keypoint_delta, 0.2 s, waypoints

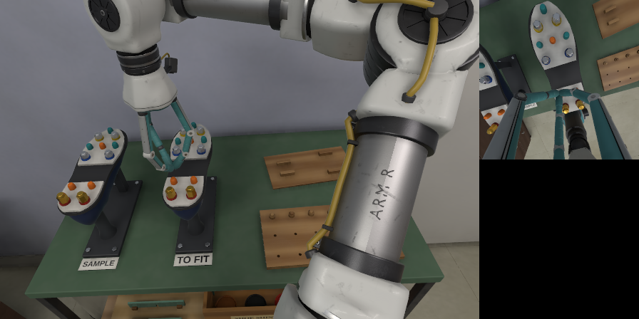R -160 389 424, 0 100 0, 69 0 -73, 0, tips 0 -6 200, 5 2 200, -4 2 199. Base. Camera 590, -4 67 74, 100 6 0

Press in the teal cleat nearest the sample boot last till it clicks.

R494493554500500500500500500t500505499i492496497m505497498
